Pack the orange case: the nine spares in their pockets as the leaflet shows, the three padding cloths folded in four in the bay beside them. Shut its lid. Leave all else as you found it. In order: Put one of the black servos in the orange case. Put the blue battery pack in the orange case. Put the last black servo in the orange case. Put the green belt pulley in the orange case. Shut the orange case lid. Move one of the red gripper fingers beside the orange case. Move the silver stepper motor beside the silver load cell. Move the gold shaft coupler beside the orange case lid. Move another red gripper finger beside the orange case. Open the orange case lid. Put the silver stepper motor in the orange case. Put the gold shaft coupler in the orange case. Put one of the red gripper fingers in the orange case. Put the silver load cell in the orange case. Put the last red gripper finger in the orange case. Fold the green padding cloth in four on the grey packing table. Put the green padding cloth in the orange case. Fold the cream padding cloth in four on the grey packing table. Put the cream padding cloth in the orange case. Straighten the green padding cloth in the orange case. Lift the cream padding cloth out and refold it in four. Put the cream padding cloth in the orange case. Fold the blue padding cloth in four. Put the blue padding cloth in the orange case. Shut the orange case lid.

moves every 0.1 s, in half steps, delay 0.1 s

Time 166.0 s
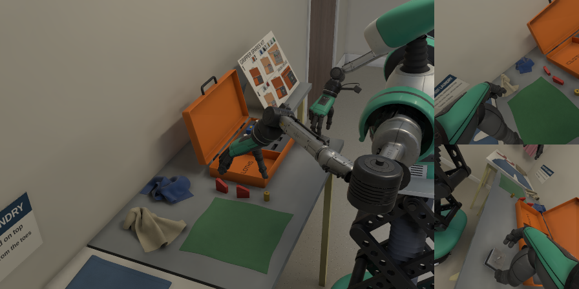C531 R588743672500600499430500429056t515511625i524582625m506582625r490540566l479539559e674652684 L505692537499600500590500457096t515512623i521394624m504394625r487393622l472396602e567646450

R500538500501500498500
R501528498
R500520500
hold
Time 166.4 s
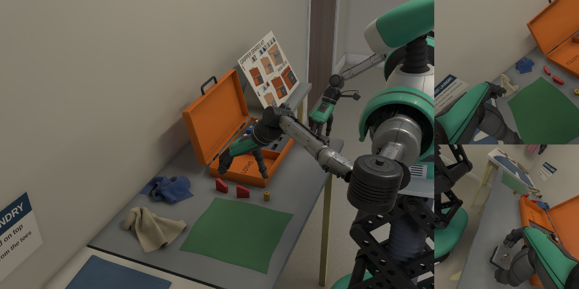C531 R589750672501600500430501429056t515511625i524582625m506582625r490540566l479539559e672657684 L505693537499600500590500457096t515512623i521394624m504394625r487393622l472396602e567646450

hold
hold
Rt500503500i500497500m500497500
Rt500506500i500495500m500495500
Ri500495500
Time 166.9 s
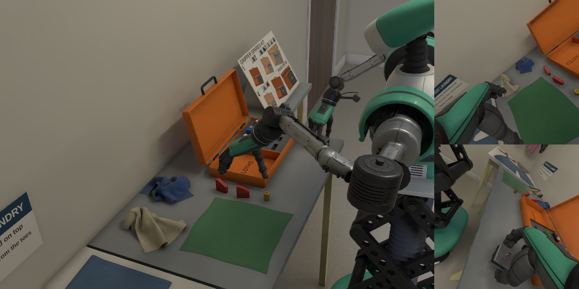C531 R588751672501600500430501429056t515511625i524582625m506582625r490540566l479539559e672658684 L505692537499600500590500457096t515512623i521394624m504394625r487393622l472396602e567646450

Rt500505500i500495500m500495500
Rt500504500i500495500m500495500
Rt500504500i500495500m500495500
Rt500504500i500495500m500495500
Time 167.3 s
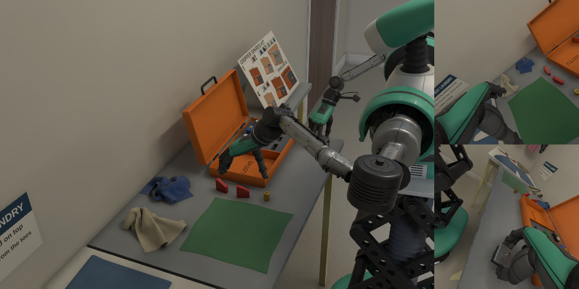C531 R588751672501600500430501429043t515518625i524575625m506575625r490540566l479539559e672658684 L505693537499600500590500457096t515512623i521394624m504394625r487393622l472396602e567646450

Rt500501500i500499500m501500500
Rt500507499i500497499m500497499r500500499
Rt501515497i499493498m500494498r500500497l500500498
Rt502521495i499490498m499491497
Rr500500497l501500497
